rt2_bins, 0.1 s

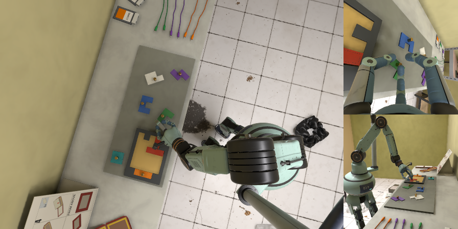R 417 239 85, 79 -6 -61, 24 -89 39, 26, tips 0 -21 147, 18 10 147, -18 11 146. Camera 342 231 1023, 7 -7 -100, -75 -66 0

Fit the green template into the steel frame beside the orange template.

0 132 119 123 128 126 127 208 128 128 128 128 128 128 128 128 128
